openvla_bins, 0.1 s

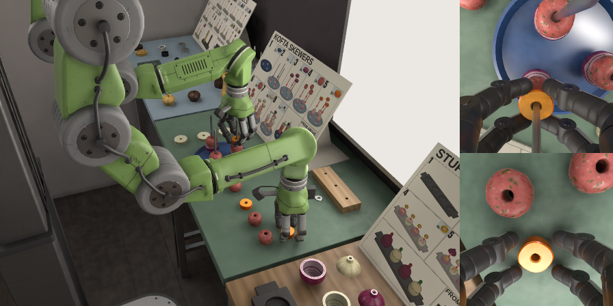R 143 188 1056, 1 81 59, -9 -59 80, 29, tips 18 -23 147, 18 22 146, -18 22 146, -18 -22 147. L 21 -41 1254, 0 81 59, -77 -38 52, 8, tips 18 12 145, 18 -11 145, -18 -12 145, -18 10 145. Base. Camera 795, -1 -80 -59

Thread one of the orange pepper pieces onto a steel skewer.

128 128 128 128 128 128 47 128 132 128 128 125 128 128 125 128 128 132 128 128 128 128 128 128 128 0 128 128 128 128 128 128 128 128 128 128 128 128 128 128 128
